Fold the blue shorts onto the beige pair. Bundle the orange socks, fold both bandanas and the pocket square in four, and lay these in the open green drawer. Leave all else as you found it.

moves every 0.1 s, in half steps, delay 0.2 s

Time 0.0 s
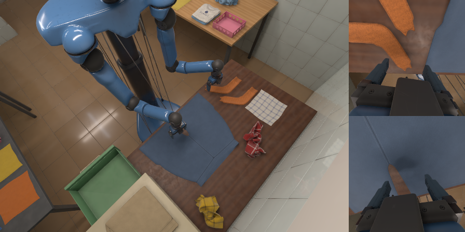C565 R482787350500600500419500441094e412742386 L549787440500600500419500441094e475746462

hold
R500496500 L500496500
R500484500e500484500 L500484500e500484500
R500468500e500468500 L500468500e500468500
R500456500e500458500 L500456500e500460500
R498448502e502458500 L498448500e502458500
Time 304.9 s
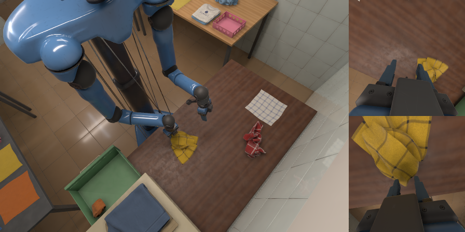C565 R471792349500600500429500430040e392723359 L527757361517598492462499408055e476723428

R500482496 L481516459503486510500
R500490498 L490510479
hold
hold
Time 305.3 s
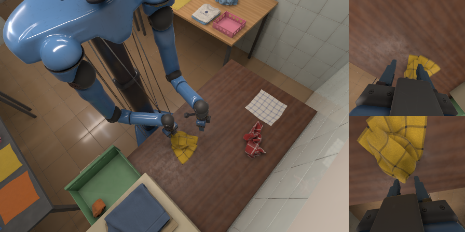C565 R470788348500600500429500430040e391723359 L521762350509600498473500404055e480722420

hold
hold
hold
R503494484500500500510 L494510496500500502484
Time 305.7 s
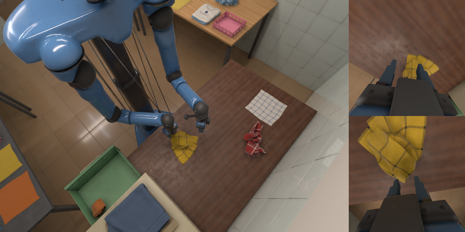C565 R470787348499600500429500430040e392723359 L521762350509600497473500404055e480722420

R504488466500502500500 L487522491500498504500
R508484447500506500500 L483534485502498506500
R515484435500508500500 L479544481503498508500
R521488428500508500500 L479552481503500508500
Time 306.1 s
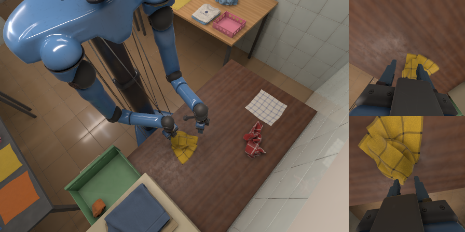C565 R471785341500600500427500431047e394723359 L519767348506600499474500403046e480722419

R529494430500508498500 L481554485503498508500
R537502433498506500500 L487552491500498506500
R544508437 L491548493
R544516441 L494546494
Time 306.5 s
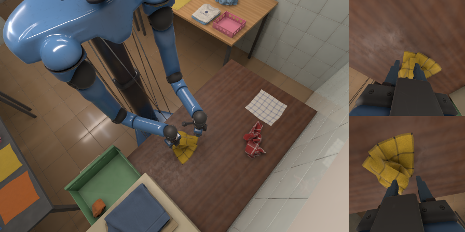C565 R477784326500600500424500436050e403723355 L515779345500600500475500403039e480721417

R544524443 L494544496
R542532445500500498500 L494546496
R537538451 L496552496
R526552470 L498562498
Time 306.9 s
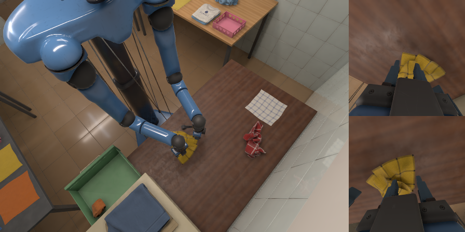C565 R487789313500600500423500436050e416720348 L514789344500600500475500403039e481721416

R515562485 L500566500
R506556496 L500554500
R502540500 L500534500
R500520502 L500514500
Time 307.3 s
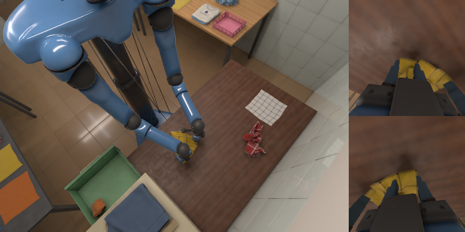C565 R491802309500600500423500436050e424718344 L514802344500600500475500403039e482721413

hold
hold
hold
R500500500
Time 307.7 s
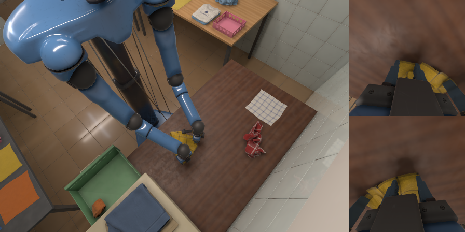C565 R491804309500600500423500436050e425717343 L514804344500600500475500403039e482720413

R502502502 L500502500
R504506504500502500500 L498508498500502502500
R504506504
L500502498
hold
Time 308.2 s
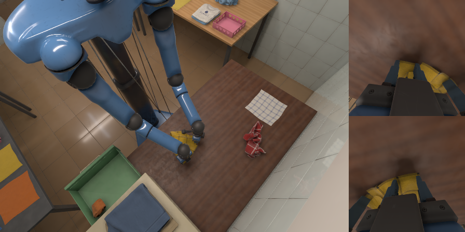C565 R492805309500600500423500436050e425717343 L513805343499600500475500403039e482720412

hold
hold
R500502500 L498502500
R500504500 L500504500
R500504500 L500506500
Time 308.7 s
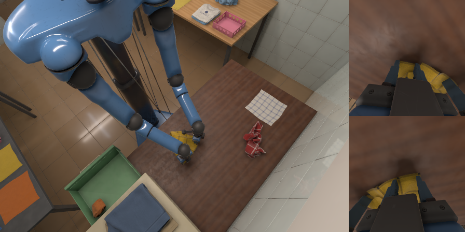C565 R492805309500600500423500436050e426717343 L513805343499600500475500403039e482720412

R500504500 L500506500
R500504500 L500506500
R500506500 L500504500
R500504500500500502493 L500506500500500500493
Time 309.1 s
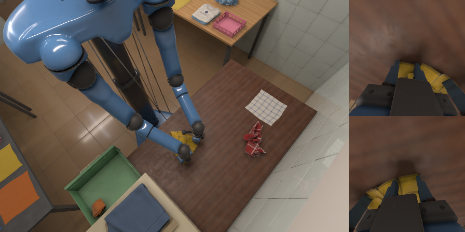C565 R492806309500600500423500436050e426717343 L513807343499600500475500403039e483720411

hold
R500504500500500500500
R500504500 L500506502500500500490
hold
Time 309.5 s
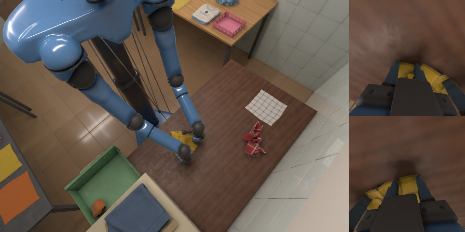C565 R492807309500600500423500436043e427716342 L513807343500600500475500403033e483720411

R500506500 L500506500500500500509
hold
hold
hold
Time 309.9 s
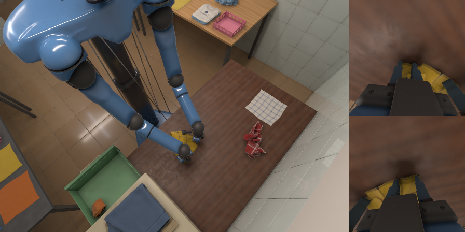C565 R492807309500600500423500436043e427716342 L513807343500600500474500403025e483720411

hold
R500504500500500500490 L500506502500500500493
R500504500500500500490
R500506500500500500490
L500506502500500500504
hold
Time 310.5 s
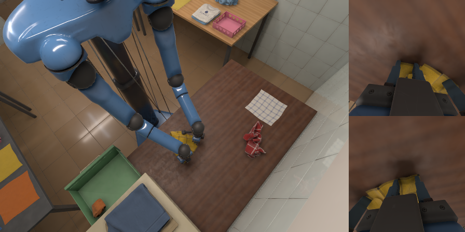C565 R492807309500600500423500436043e427716342 L513807343500600500474500403028e483720411

R500504500
L500508500
R498506500
R498506500500500502494 L500508502500500500494
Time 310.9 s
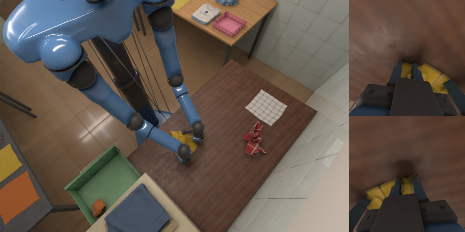C565 R492807309500600500423500436033e427716343 L513807343500600500475500403028e483720411

L500506502
hold
hold
hold
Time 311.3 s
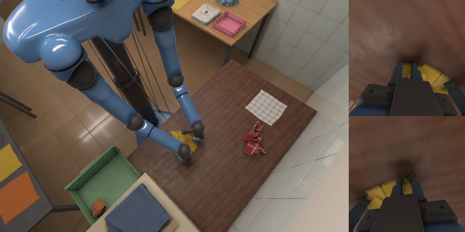C565 R492807310500600500423500436027e427716342 L513807343500600500475500403023e483720411

hold
R500506500500500500493 L500508500500500500493
hold
L500506502
R498506500500500500504
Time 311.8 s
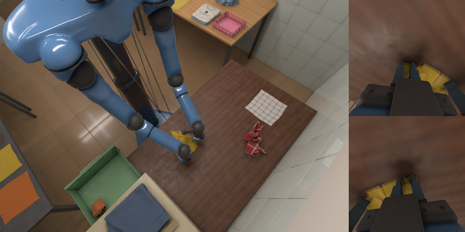C565 R492807310500600500423500436027e427716342 L513807343500600500475500403017e483720411

hold
hold
R498506500500500502492 L500508502502500500494
hold
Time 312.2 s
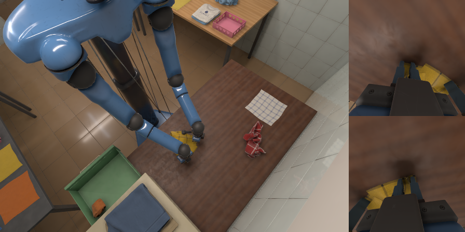C565 R492807309500600500423500436021e427717343 L513807343500600500475499403016e483720411

L500506502500500502494
hold
hold
hold
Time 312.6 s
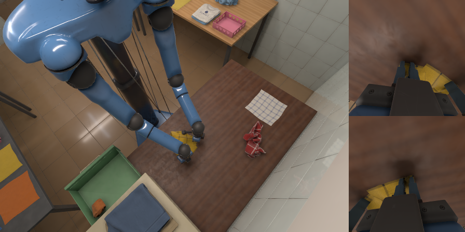C565 R492807309500600500423500436013e427716342 L513807343499600500475499403013e483720411

R498506500500500500495 L500508502502500500493
hold
L500506502
L500506502500500500500
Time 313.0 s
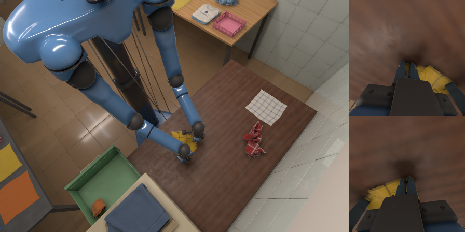C565 R492807309500600500423500436008e427716343 L513807343499600500475500403013e483720411

hold
L500508502
R498506500500500500495 L500508502500500500494
L500506502500500500494
hold
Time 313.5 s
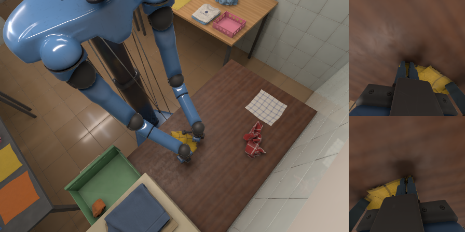C565 R492807309500600500423500436008e427716343 L513807343499600500474500403010e483720411

hold
L500508502
hold
L500506502
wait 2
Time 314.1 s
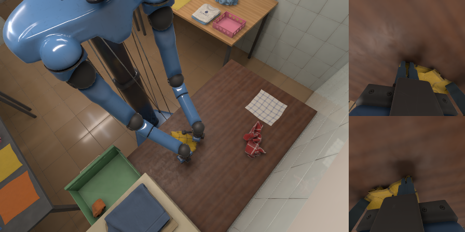C565 R492807309500600500423500436002e427717343 L513807343499600500474499403010e483720411

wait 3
R498502500502500502500 L502502502502498500500
R500496498 L506496502
R502486496500500500500 L510486499500502496500
R502478494496500498500 L512480501500504494500
R502478494496498496500 L514480501500506494500
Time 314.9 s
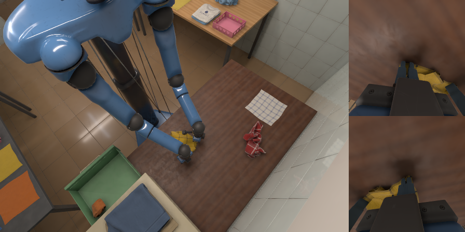C565 R492806309500600500423500436002e426717343 L515805343500600500475500403004e483720412

R503478492496498496500 L516478499498508494500
R503478488496498496500 L516478499498508494500
R503478490496498496500 L516478499498506494500
R503478490496498496500 L518478497500506494500
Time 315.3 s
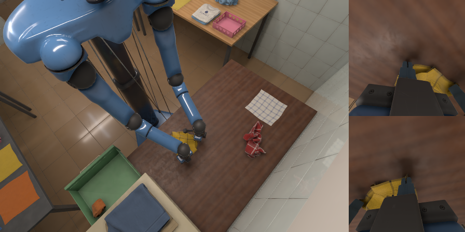C565 R493801307503600497424500435002e424718344 L518801343505600499470500405002e482721413

R503480490496498498500 L518480497500504496500
R503484492498498498500 L514482497500504498500
R502488494 L508488499500504498500
L504494500
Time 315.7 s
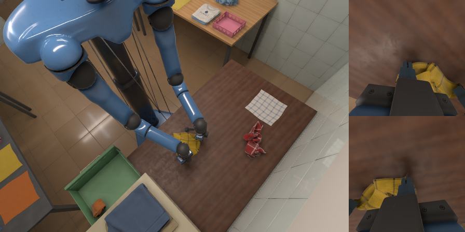C565 R493797305505600495425500434002e422718344 L521796342507600498466501406002e482721414

R500498500498500500500 L502498500
hold
hold
hold
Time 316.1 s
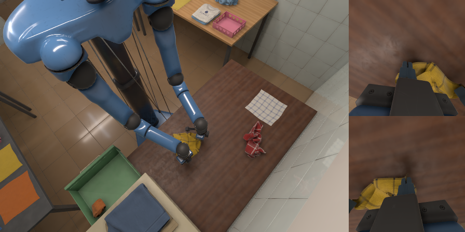C565 R493796305505600494425500434002e422718344 L522796342508600498465501406002e482721414

R500488496500500498500 L506490496498502498500
R501476490498498496500 L513476489496506494500
R503462484494498494500 L519462485495510492500
R504452478491498493500 L525452482495514490500
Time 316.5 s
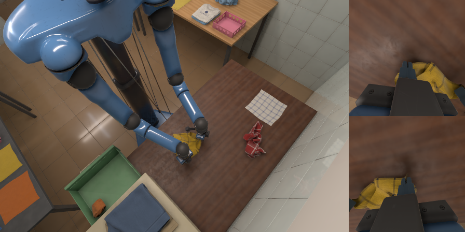C565 R494793303507600493425500434002e421719345 L524793341510599496463500407002e482721414

R506448475491496493500 L527446480495514490500
R506446477491496493500 L527446480495514490500
R507446479491496493500 L527446480495512490500
R509446479493496492500 L525446480495512490500
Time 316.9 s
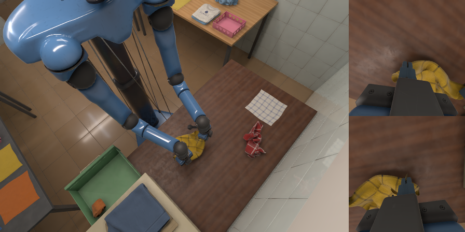C565 R495782299512598487427500432002e418720346 L529782337516598491454499411002e483720413

R511446479493498492500 L523446480495512490500
R513444479491498493500 L523446482495512490500
R513444479489498491500 L525444482493510488500
R515444479489500489500 L525442482491508489500
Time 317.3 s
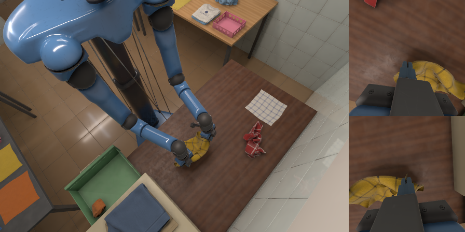C565 R497770294518597482428500430002e418720345 L534770333522596485446500416002e484720412

R515442479489500489500 L523442482489508487500
R514442477489500489500 L521442483489508487500
R515442479487500489500 L521442483491506487500
R515442479487500489500 L521440483491506489500
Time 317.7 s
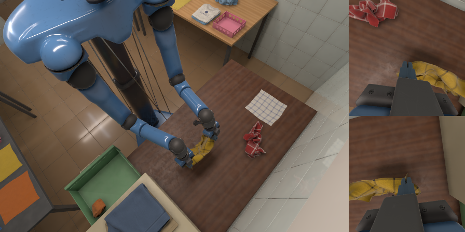C565 R500757289527593474429501430002e418720345 L539757329530592477440499420002e485720411

R515442479489500489500 L519442483491506489500
R515440479489500489500 L519442485491506487500
R515440481487500489500 L519440485489508485500
R513440483487500489500 L519438485489508485500
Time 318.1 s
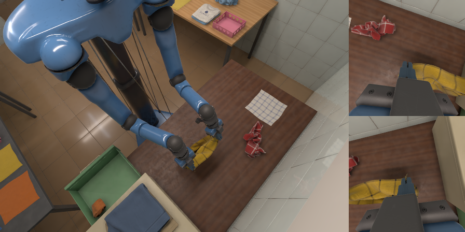C565 R504744285534587466429501430002e419719344 L544744325537587469437500423002e486719410

R513438483487500487500 L517438485489506487500
R513436483487500487500 L515438487489504489500
R511438483487500487500 L515440487489504487500
R511438485487500487500 L515438487487506487500
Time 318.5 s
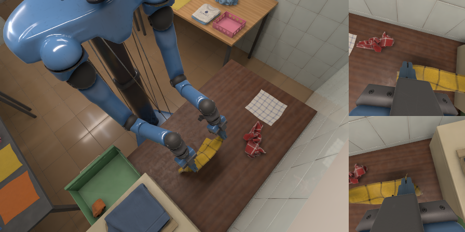C565 R506731281542580458429500430002e420719343 L548731322544580460433500426002e487718408

R511438485487500487500 L513436487487506485500
R511438487487500487500 L511438489487504485500
R509450489487500489500 L509450491489504489500
R506464494491500493500 L506464496491504491500
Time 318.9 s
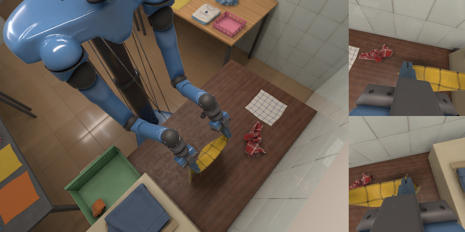C565 R509717277550571450429501430002e422718342 L551717319551571451430500428002e488718407

R504480498496500494500 L504480498494502494500
hold
hold
hold
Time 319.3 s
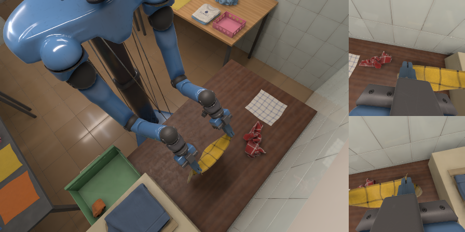C565 R510712276553567447429501430002e422718342 L552712318553566447429500430002e488718407

hold
R498500500
hold
hold
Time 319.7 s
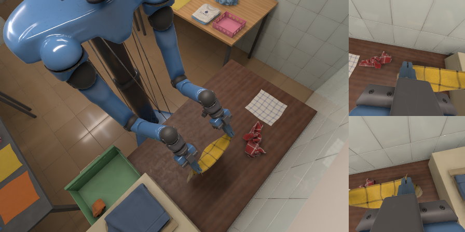C565 R510713276553567447429501430002e422718342 L552712318553566447429500430002e488718407

hold
hold
hold
hold
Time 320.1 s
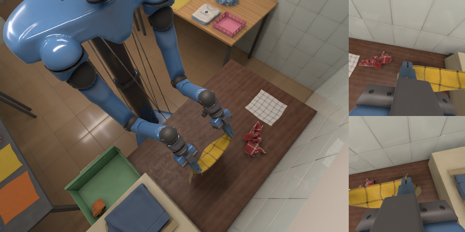C565 R510713276553567447429501430002e422718342 L552712318553566447429500430002e488718407

hold
R498482498496500498500 L502482504498500496500
R496464496494500494500 L504464506494500494500
R494456496491500493500 L506456506493500492500
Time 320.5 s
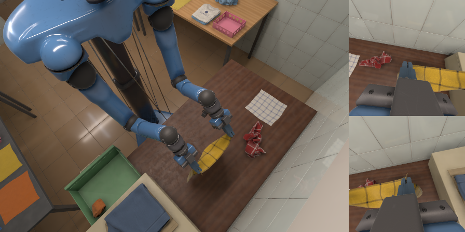C565 R510711276553566447429500430002e422718342 L552711318553566446429500430002e488718407

R494456494491502493500 L506456506493500492500
R494458494491502493500 L506458506493500492500
R496462494494500494500 L506462506494500494500
R496476496496500496500 L504476504496500496500
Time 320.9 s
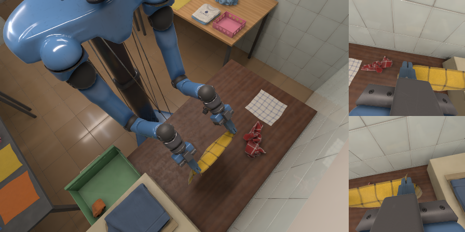C565 R508702275556560442428500430002e423718341 L553702320557560443429500430002e489718406

hold
R500498500
hold
hold
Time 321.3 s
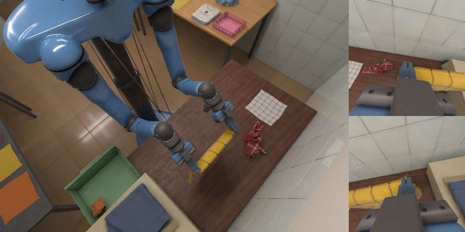C565 R508699275557557441428500430002e423717341 L554699320557558442429500430002e489717406

hold
hold
hold
hold
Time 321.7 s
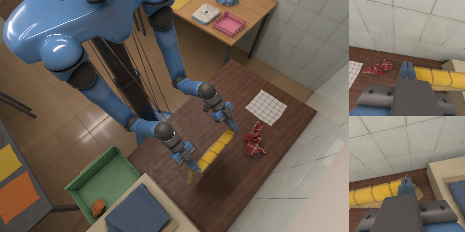C565 R508699275557558441428500430002e423717341 L554699320557558442429500430002e489717406

hold
hold
hold
hold
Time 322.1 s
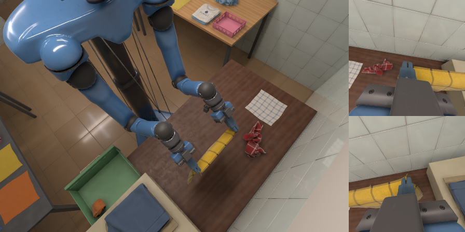C565 R508699275557558441428500430002e423717341 L554699320557558442429500430002e489717406

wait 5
B500500502
B499499507
B498498515
B497496523
B496495531
B495494538
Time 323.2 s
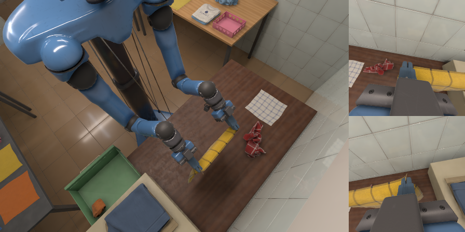C565 R511699277559558443431500428002e425717341 L556699324559558444431500428002e488717409

B494493546
B494492552
B493491558
B493490563
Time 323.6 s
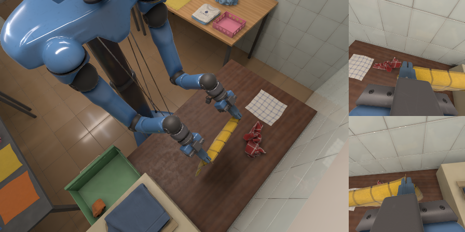C565 R524699289566558451440500420002e430717342 L562699341566558452441500419002e484717418

B492489568
B492489572
B491488576
B491488579
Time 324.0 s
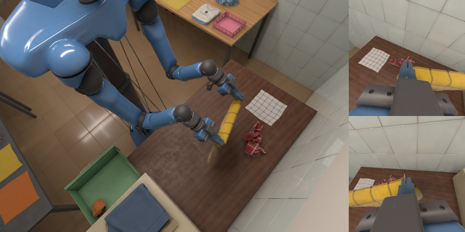C565 R540699311574558465457500410002e439717345 L567699370574558466458500409002e475717429

B490487581
B491487581
B491487582
B491487582
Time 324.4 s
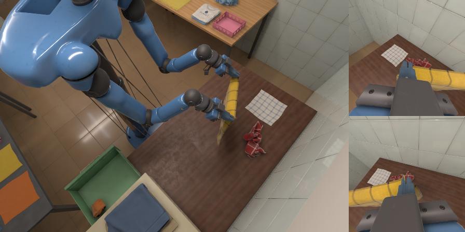C565 R554699342580558484480500402002e447717350 L566699405580558484481500402002e462717441

B490488581
B491488579
B491488577
B491488573
